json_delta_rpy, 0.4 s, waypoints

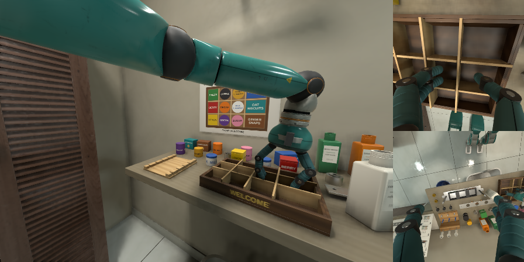R 476 -305 427, 0 1 -100, 0 100 1, 126, tips 0 -75 146, 12 74 147, -12 74 147. L 575 105 44, 0 13 -99, 7 -99 -13, 58, tips 0 38 145, 12 -37 146, -12 -37 146. Base. Head 40 8. Camera 178 60 219, 76 64 -14, 64 -77 0

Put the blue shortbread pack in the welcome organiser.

{"right": {"position": {"x": -0.1, "y": 0.0, "z": 0.1}}, "left": {"position": {"x": 0.2, "y": -0.6, "z": 153.4}, "thumb": {"thumb_x": 0.0, "thumb_y": 0.3, "thumb_z": -0.1}, "index": {"index_x": 0.0, "index_y": 0.2, "index_z": 0.0}, "middle": {"middle_x": 0.0, "middle_y": 0.2, "middle_z": 0.0}}, "base": {"forward": -0.1, "left": 0.2, "turn_left": 0.0}}
